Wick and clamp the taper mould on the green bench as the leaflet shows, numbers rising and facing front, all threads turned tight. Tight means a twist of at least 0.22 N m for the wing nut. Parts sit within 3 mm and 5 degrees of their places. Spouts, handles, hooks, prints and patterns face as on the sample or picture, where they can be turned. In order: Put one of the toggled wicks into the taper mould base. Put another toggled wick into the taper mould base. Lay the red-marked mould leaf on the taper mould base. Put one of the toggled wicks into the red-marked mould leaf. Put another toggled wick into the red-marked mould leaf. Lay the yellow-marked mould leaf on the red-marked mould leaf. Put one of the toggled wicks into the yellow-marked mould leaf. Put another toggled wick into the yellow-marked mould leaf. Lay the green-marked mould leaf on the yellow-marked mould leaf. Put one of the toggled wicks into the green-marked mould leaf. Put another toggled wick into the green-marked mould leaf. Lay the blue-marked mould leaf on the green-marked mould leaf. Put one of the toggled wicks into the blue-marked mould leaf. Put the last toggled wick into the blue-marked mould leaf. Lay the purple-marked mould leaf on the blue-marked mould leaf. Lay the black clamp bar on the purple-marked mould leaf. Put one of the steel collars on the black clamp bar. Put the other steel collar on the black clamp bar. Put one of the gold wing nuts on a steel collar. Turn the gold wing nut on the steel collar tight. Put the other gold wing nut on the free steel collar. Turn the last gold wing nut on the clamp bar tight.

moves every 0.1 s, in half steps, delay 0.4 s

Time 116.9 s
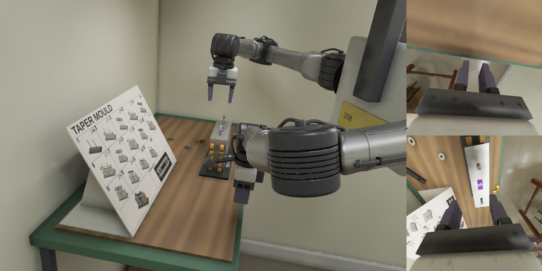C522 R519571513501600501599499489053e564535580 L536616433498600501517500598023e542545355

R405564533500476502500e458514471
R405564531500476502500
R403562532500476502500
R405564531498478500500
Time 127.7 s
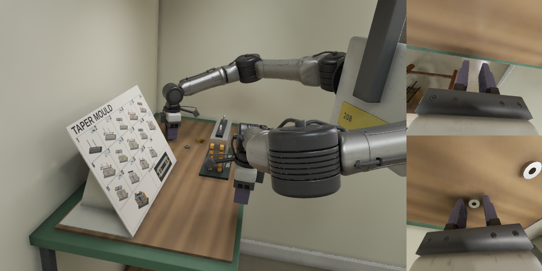C522 R476626552500600500534500406035e551551570 L536616432498600500517500598023e542545355

hold
hold
hold
hold
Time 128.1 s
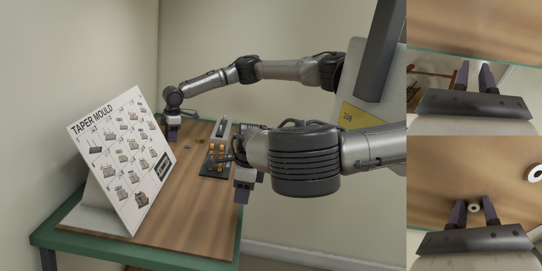C522 R476628552500600500535500406035e551552569 L536616433498600501517500598023e542545355

hold
R500494500
R502476500
R507454496
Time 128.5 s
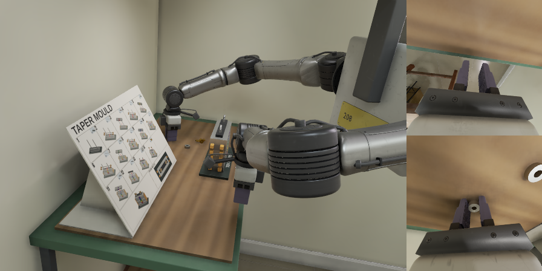C522 R476628552500600499535499406020e551552570 L536616433498600501517500598023e542545355

R529434485
R553424473
R572424464
R579426460
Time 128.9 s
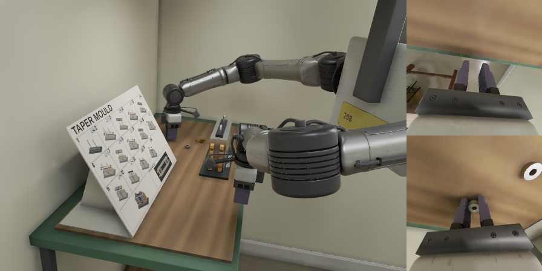C522 R477624552500600499535499406019e551551570 L536616433498600501517500598023e542545355

R580426458
R578426458
R578428458
R577430461
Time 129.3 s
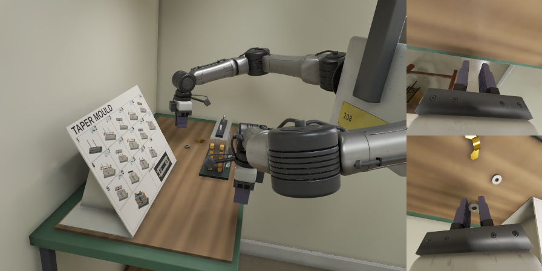C522 R488609546499600500535500406019e560545577 L536616433498600501517500598023e542545355

R568438465500498498500
R556448470
R540462478
R525476486
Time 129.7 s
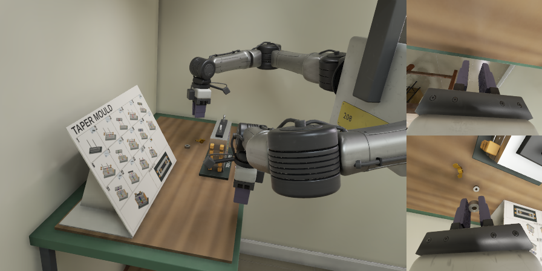C522 R505593537499600500535500406019e571539583 L536616433498600501517500598023e542545355

R513488493
R507494496
hold
hold
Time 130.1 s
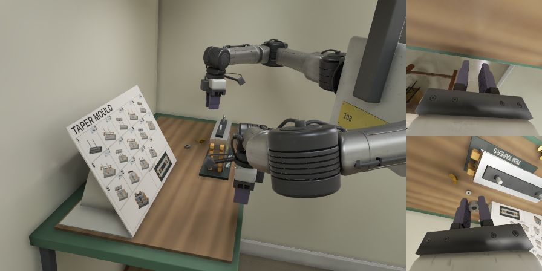C522 R516583532500600500535500406019e577537586 L536616433498600501517500598023e542545355

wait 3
R519504483
R538508468502502500500
R543510465
R536508471
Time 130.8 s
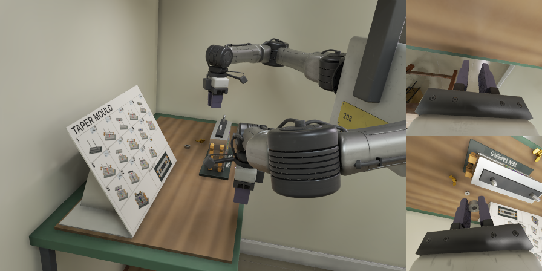C522 R517582531500600500535500406019e578536586 L536616433498600501517500598023e542545355

R524506482
R514504490
R507508494500500500500
R501512498
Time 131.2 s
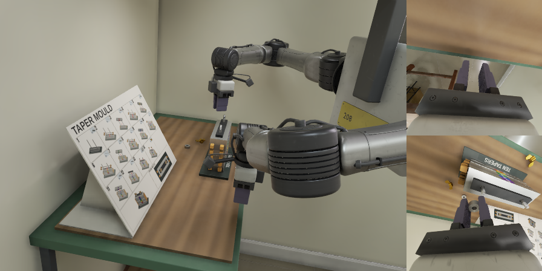C522 R523583526500600501534500406019e578536586 L536616433498600501517500598023e542545355

R500514500
R498512500
R500508500
hold
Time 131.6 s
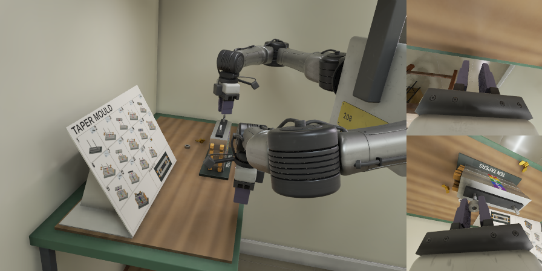C522 R527585523500600501534500406019e579537586 L536616433498600501517500598023e542545355

hold
hold
R500512500
R500522500
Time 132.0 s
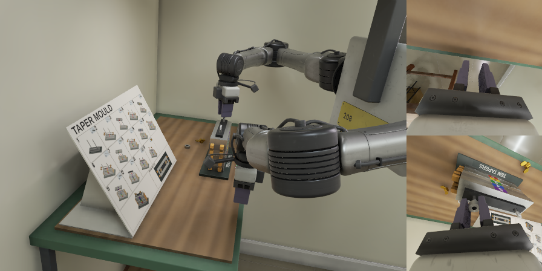C522 R527587523500600500534500406019e578537586 L536616433498600501517500598023e542545355

R500526500
R498522500500500500516
R500512500
R500504500
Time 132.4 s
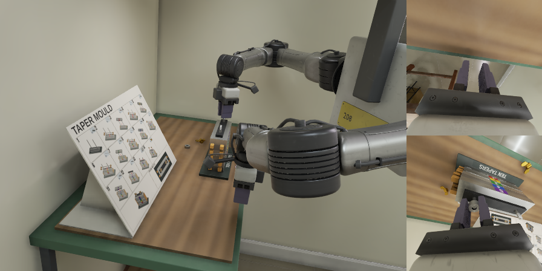C522 R527589523500600501534500406019e578537586 L536616433498600501517500598023e542545355

hold
hold
hold
R500496500
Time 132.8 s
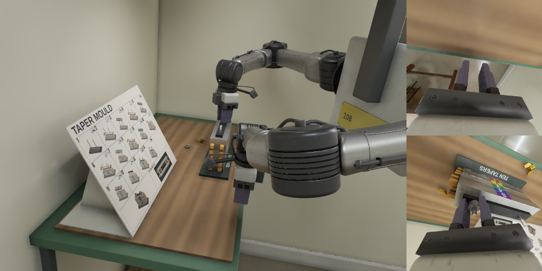C522 R527593523500600501534500406026e578538586 L536616433498600501517500598023e542545355

R498476499
R488460495500496502500
R455474484500484500500
R421498472500472500500e425510471
R401520464500464500500e412512460
